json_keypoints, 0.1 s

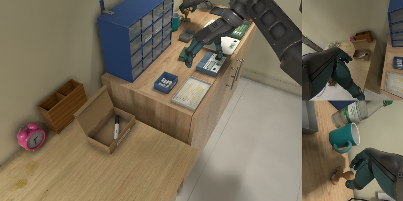R 201 -834 79, -15 -58 -80, 97 -25 0, 40, tips 15 20 124, 24 74 125, 7 75 125, -10 40 66. L 457 -47 315, 0 0 -100, -100 0 0, 96, tips 15 12 123, 21 -106 124, 4 -106 125, -13 -107 122. Base. Camera 778 544 786, -16 -68 -72, -97 24 -1
{"right": {"points": [218.3, -763.5, 174.6, 171.9, -826.2, 78.7, 229.6, -840.9, 78.8], "thumb": [15.1, 19.7, 124.5], "index": [23.7, 73.8, 125.5], "middle": [6.8, 74.5, 125.2], "ring": [-9.8, 40.3, 65.8]}, "left": {"points": [456.9, -47.4, 435.3, 398.8, -47.5, 315.4, 514.8, -47.5, 315.2], "thumb": [15.1, 12.0, 123.1], "index": [21.1, -105.7, 124.2], "middle": [4.0, -106.2, 125.3], "ring": [-12.5, -106.9, 121.6]}, "base": [0.0, 0.0, 0.000]}

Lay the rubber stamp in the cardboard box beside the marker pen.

{"right": {"points": [217.5, -773.5, 149.5, 172.3, -836.8, 53.6, 228.4, -850.7, 53.8], "thumb": [15.1, 20.5, 124.5], "index": [23.7, 73.0, 125.5], "middle": [5.8, 74.5, 125.2], "ring": [-9.9, 40.8, 65.4]}, "left": {"points": [457.0, -47.3, 435.2, 398.8, -47.4, 315.3, 514.8, -47.4, 315.1]}, "base": [0.0, -0.1, 0.000]}
